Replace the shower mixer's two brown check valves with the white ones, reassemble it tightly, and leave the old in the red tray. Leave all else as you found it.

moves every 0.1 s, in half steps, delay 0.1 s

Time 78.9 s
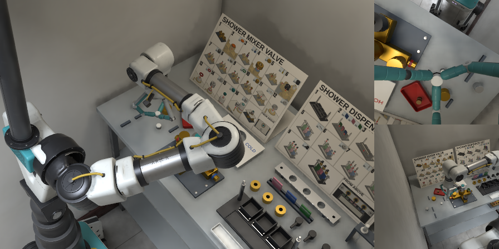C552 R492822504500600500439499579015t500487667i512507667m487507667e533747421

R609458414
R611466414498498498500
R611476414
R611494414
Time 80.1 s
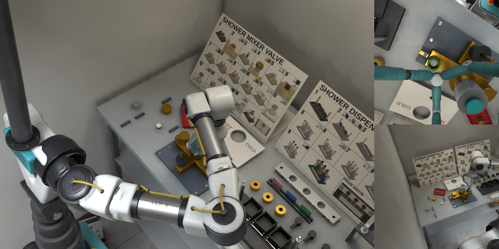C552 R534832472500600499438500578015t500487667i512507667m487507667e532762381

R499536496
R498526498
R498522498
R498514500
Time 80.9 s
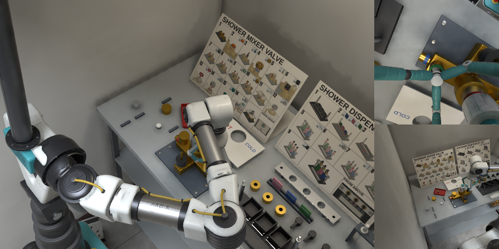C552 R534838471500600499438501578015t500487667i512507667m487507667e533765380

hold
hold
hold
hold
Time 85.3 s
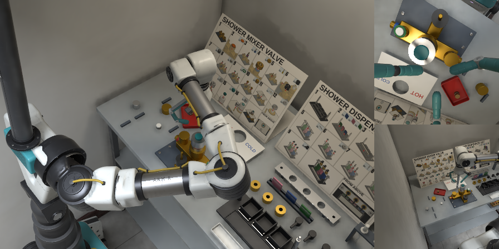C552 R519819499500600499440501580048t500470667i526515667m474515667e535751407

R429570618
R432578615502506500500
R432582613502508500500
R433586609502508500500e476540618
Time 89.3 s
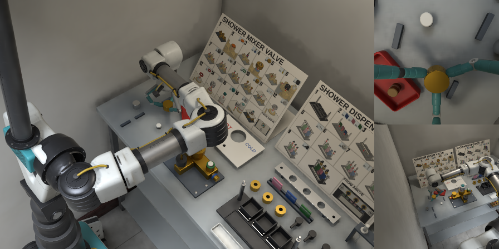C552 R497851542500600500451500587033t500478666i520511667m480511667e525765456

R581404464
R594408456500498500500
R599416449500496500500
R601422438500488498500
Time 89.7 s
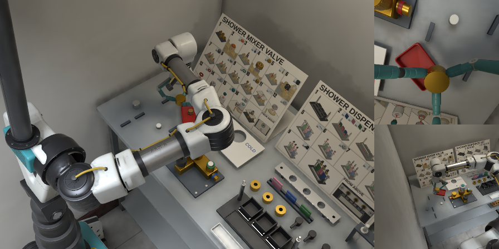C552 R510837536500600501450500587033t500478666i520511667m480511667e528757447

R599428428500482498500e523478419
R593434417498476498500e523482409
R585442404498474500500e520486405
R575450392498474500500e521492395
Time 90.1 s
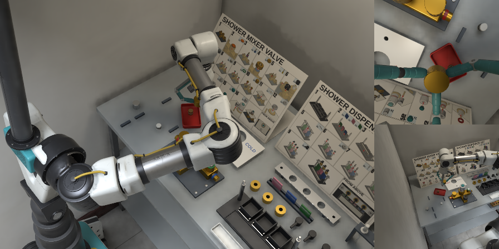C552 R527824523500600501441500581033t500478666i520511667m480511667e533753430

R563458382500472500500i494496497m507497497e517494384
R545470373500472498500
R530480365498472498500
R514496360498472498500
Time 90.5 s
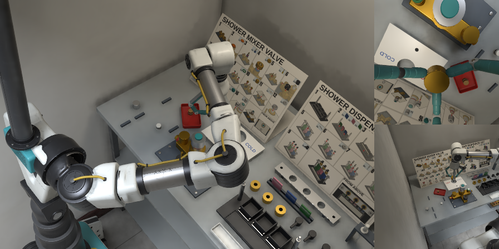C552 R536819503501600501429500571033t500478666i520511666m480512666e535752411

R502510360498470500500
R491532366498470500500
R485550379498470500500e488542380
R483568401498470500500e485542399
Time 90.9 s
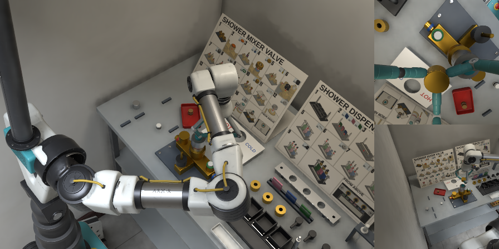C552 R536823482501600501419500558033t500478666i520511666m480512666e534758390

R485578425498472500500e487538423
R488576451498476500500
R491568473498482500500
R494554487
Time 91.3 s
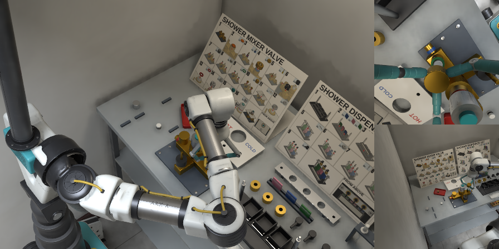C552 R535834472501600500412500547033t500478666i520511666m480512666e533763380

R495542495500494500500
R496526499
hold
R498504500
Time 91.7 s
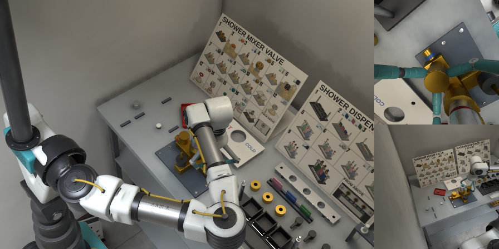C552 R534840471500600500410500544033t500478666i520511666m480512666e533765380

hold
R498500500
hold
hold
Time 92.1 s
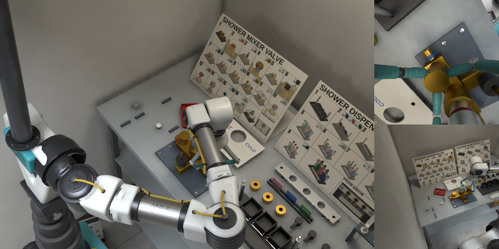C552 R534840471500600500410500544033t500478666i520511666m480512666e533765380

R496502501
R496506501
R496510501
R498510500
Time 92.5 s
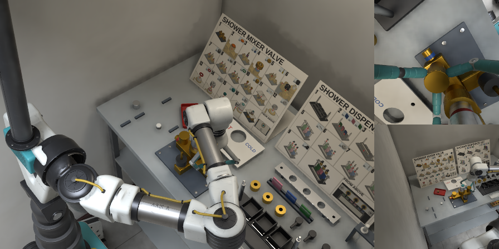C552 R534841471500600500410500544033t500478666i520511666m480512666e533766380

R498510500
R498510500
R498510500
R498510500
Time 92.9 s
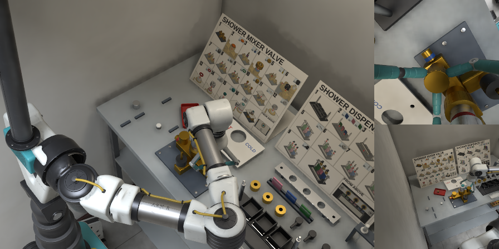C552 R534843471500600500410500544033t500478666i520511666m480512666e533767380

hold
hold
hold
Rt500509496i488494494m511493494
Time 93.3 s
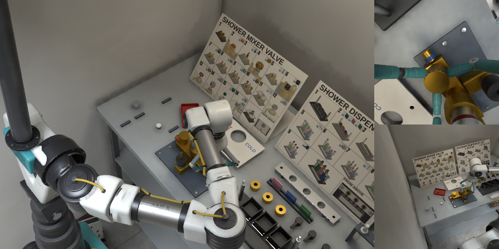C552 R534843471501600500410500544033t500478666i520511666m481512666e533767380

R498502500500504500500t500514492i482491490m516489490
R498502500500524500500m517489490
R496500501500548500500t500514493i482490490
R496500501500566500500t500513494
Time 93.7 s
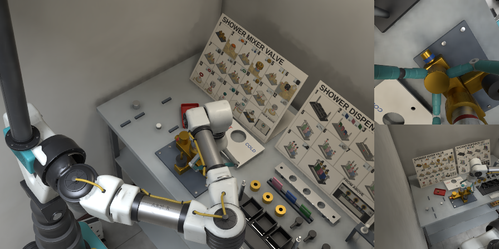C552 R534844471500600500413500550032t500479665i519512666m480511666e533767380

R496500501500576500500
R498500500500578500500e499498496
R498500500500580500500
R498500500500580500500
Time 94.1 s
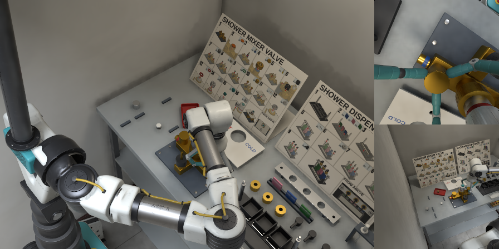C552 R534844471500600500444500583032t500479665i519512666m480511666e533767379

R498500500500576500500
R498500500500556500500
R498498500t500510495i487492493m514493493
R498490502t500503498i495497498m505497498
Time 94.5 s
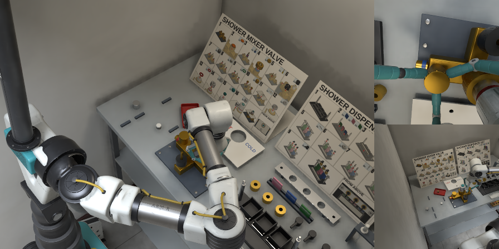C552 R534844471500600501473499596032t500479665i519512666m480511666e533767379

R498480502t500499500i500500501m500500501
R498470502498490500500t500499500i501501500m499500500
R496462501500476500500t500499499i501501499m498501499e496482501
R496470501500466500500t500499499i501501498m498501499
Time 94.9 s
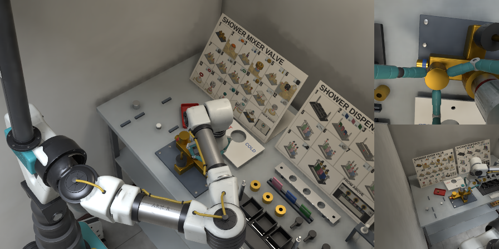C552 R535840472500600500471500596035t500477665i521513667m479512666e533766380

R496482501500462500500t500500502i501500501m502499501
R499494496498460500500t500506503i501500502m507496502
R503498493498460500500t500510502i501500501m509495501
R506498489500460500500t500512500i501500500m510494500
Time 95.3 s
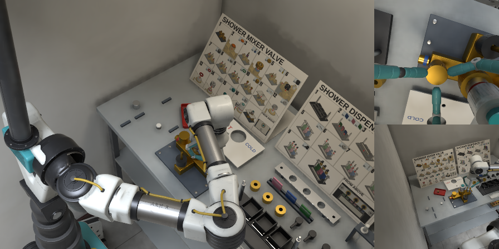C552 R535838471500600500454500589031t500480668i522513668m483510668e532764380

R506500487500462500500t500501499i497498499m502499499
R508500486500472498500t500505496i488493496m507496496
R506502489t500504500i496498500m503498500
Rt500503501i497498501
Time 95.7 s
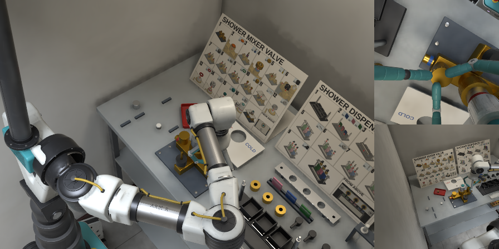C552 R536838469500600500439500579015t500488665i516509665m491505665e532765378

R501502496500498500500t500502502i498499502m502499502
R500504498t500504501m504498501
R498506500i496498500
R496510501t500505500i496498500m504498500
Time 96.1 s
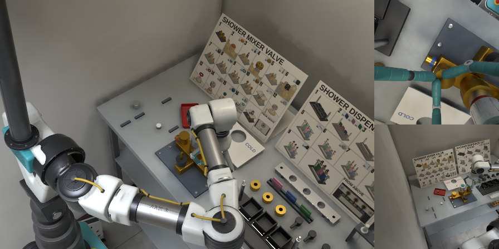C552 R537839469500600500437500578007t500493667i513508667m494503667e532766377

R496512501t500504500i496498501m503498500
Ri496498501
Rt500501499i496497500
Ri496497500
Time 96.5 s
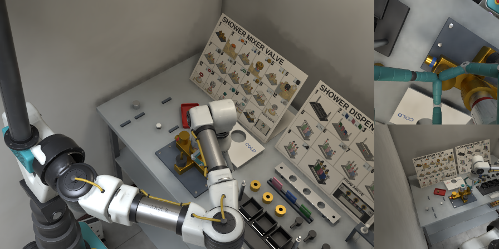C552 R537839469500600500437500578001t500494668i508505668m496503668e532766377

Ri496497500
Rt500501500i496498500
R498506498t500502499i498499499m502499499
R496506499t500508495i492496495m508495495
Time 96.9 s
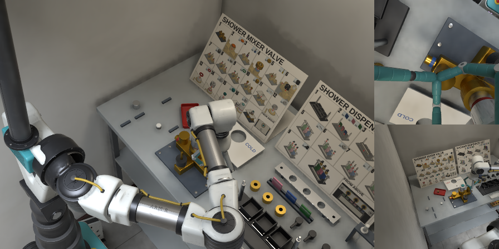C552 R537839469500600500437500578000t500494668i506503668m496503668e532766377

R485508494t500513491i485492490m515491490
R472508493t500516489i482490487m518489487
R461510499
R455510512
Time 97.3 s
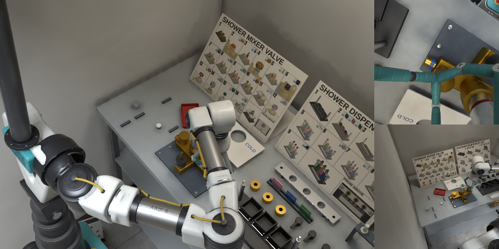C552 R536840468500600500438500578000t500495666i504502666m495501666e532766376

R463510531t500514491i486492490m517492489
R473510545t500512494i489495493m514494492
R493510554t500512494i490496494m513496493
R514508558i490497494
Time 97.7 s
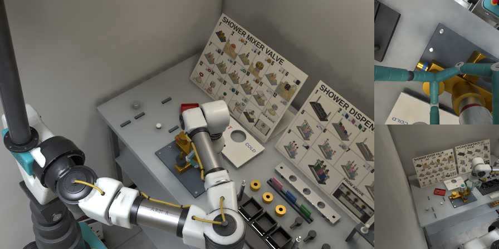C552 R530840468500600500438500579000t500491666i504499666m495498666e532766379

R535508553t500514494
R556506543t500515493i489496493m514496492
R564506517m515494492
R532506474t500511494i487492492m515492491
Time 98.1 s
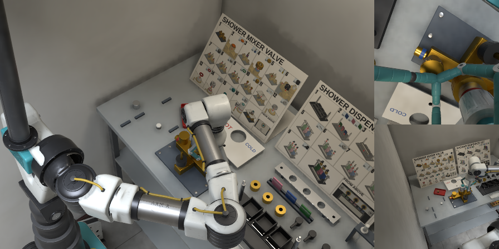C552 R536840476500600500437500578000t500496665i504503665m496502666e534766384

R511508458t500512494m516491491
R496508454t500512493i486491491m516491490
R479510461i485491490m517490489
R465510472t500513492m518490489
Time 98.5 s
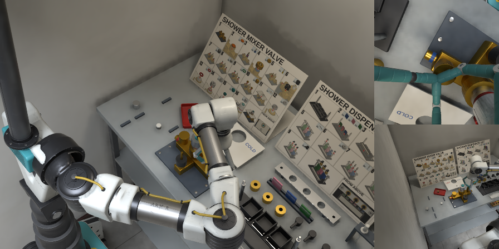C552 R537840470500600500437500578000t500496665i504503665m496502666e532767378

R458510491i484490490
R455510508
R464512524
R476510537
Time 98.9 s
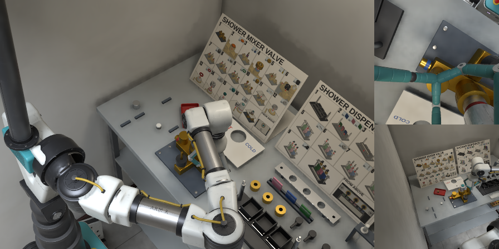C552 R532840469500600500437500578000t500496665i504503665m496502666e532767378

R497510541
R513510538
R526510524
R534510508
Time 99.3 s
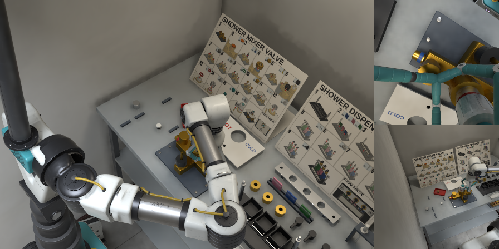C552 R533840475500600500437500578000t500496665i504503665m496502666e534767383

R534510488
R528510473
R514510461
R498510456
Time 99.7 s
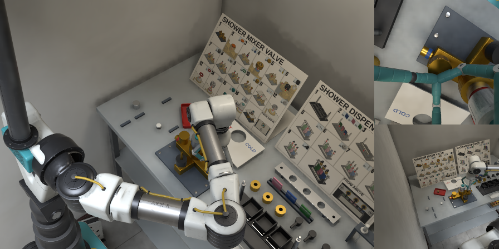C552 R538840473500600500437500578000t500496665i504503665m496502666e533768381

R479512461
R465512472
R456512491
R455512508
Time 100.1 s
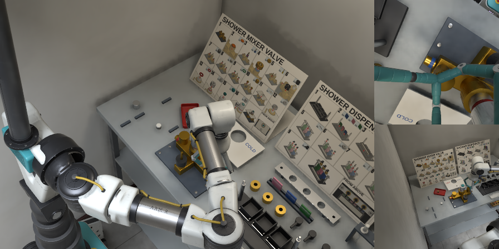C552 R535840468501600500437500578000t500496665i504503665m496502666e532768376

R464512524
R476512537
R495512539
R513510538
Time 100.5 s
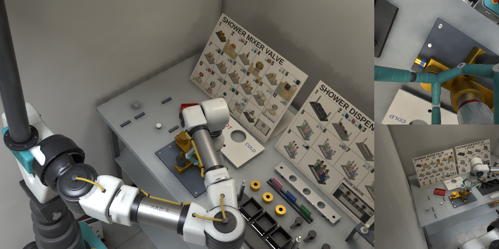C552 R531841471500600500437500578000t500496665i504502665m496501666e533768379

R526510524
R534510510
R535510490
R528510473
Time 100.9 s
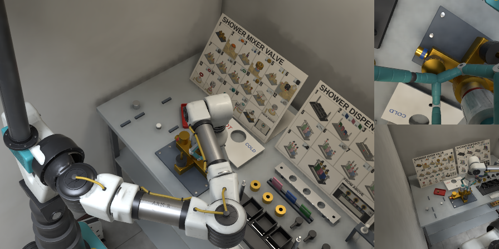C552 R536841475500600500437500578000t500496665i504503665m496502666e534768383

R514510461
R497510456
R479512463
R465512474
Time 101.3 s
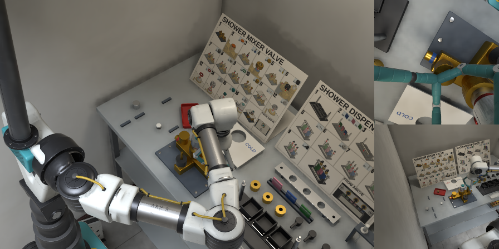C552 R537841470501600500437500578000t500496665i504503665m496502666e532769378

R456512491
R455512508
R464512524
R475512535
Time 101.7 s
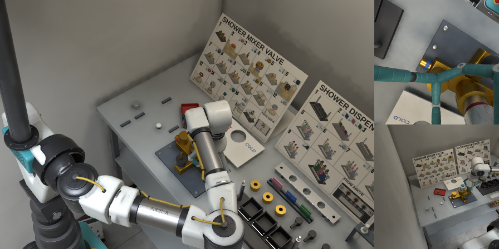C552 R533841469501600500437500578000t500496665i504502665m496501666e532769377

R495512539
R510512537
R526510524
R534510510
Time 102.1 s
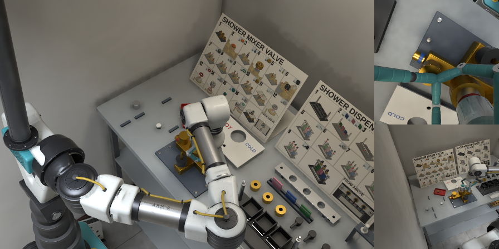C552 R533841474500600500437500578000t500496665i504503665m496502665e534769383

R535510490
R528510475
R514510461
R497510458
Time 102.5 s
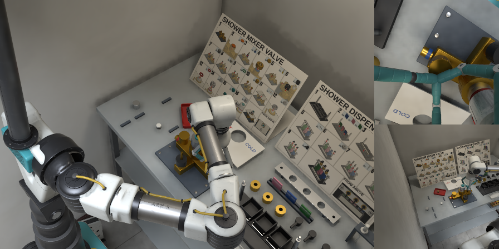C552 R538841473500600500437500578000t500496665i504503665m496502665e533770381

R479512463
R465512472
R456512489
R454512506
